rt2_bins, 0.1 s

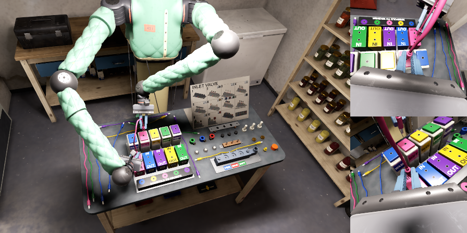R 775 -159 138, -82 28 -50, 33 94 0, 13. L 639 -112 196, 70 -5 -71, -8 -100 0, 13. Base. Camera 1426 -118 1210, -64 14 -76, 13 99 8

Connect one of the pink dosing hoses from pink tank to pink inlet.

0 128 128 125 128 128 128 255 128 128 125 128 128 128 255 128 128 128
